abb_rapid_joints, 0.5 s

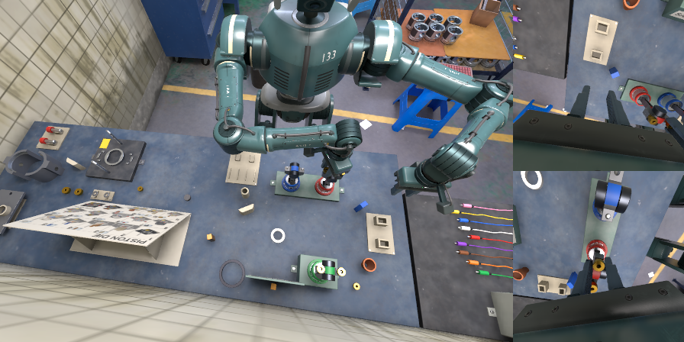R joints 84 -5 -82 91 84 -99 161, 351 112 996, 0 -1 -100, -92 -40 0, 23. L joints 84 66 -74 109 91 -102 42, 420 322 1033, -1 1 -100, -1 -100 -1, 32. Torso joints 418. Base. Camera 692 -55 1697, -41 -8 -91, -12 99 -4
T_ROB_R: MoveAbsJ [83.9,-4.7,-82.1,91.0,84.0,-98.8,161.2], vmax, fine, tool0;
T_ROB_R: g_MoveTo 23.4;
T_ROB_L: MoveAbsJ [84.3,66.2,-74.1,109.2,91.3,-101.8,42.2], vmax, fine, tool0;
T_ROB_L: g_MoveTo 31.6;
Set_torso [417.6];
Set_base [0.0,0.0,0.0];

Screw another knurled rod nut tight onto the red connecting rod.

T_ROB_R: MoveAbsJ [84.0,-4.7,-82.3,91.1,84.1,-98.6,152.8], vmax, fine, tool0;
T_ROB_R: g_MoveTo 28.1;
